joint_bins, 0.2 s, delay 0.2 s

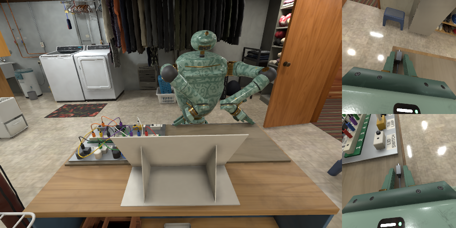R joints 116 8 -136 115 140 -121 54, 378 -233 27, -6 -81 -58, -100 7 0, 24. L joints 109 18 -127 112 134 -143 53, 439 250 27, 11 81 -57, 99 -14 0, 24. Torso joints 226. Base. Camera 1289 -354 537, -90 9 -43, 12 99 -3

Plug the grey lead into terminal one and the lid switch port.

128 129 128 129 127 128 128 0 127 129 129 128 126 128 127 0 128 128 128 128
